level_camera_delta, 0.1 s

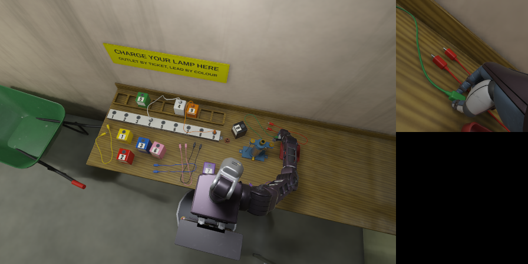R 513 1374 513, -9 100 3, 31 0 95, 3, tips 12 27 104, 15 47 106, 6 37 54, -8 33 49, -18 34 44. Base. Camera 1387, -1 93 37, 100 1 0

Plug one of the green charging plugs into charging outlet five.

R500500500500500500497t505521492i502479490m500500499r500501499l500500500 B500500500
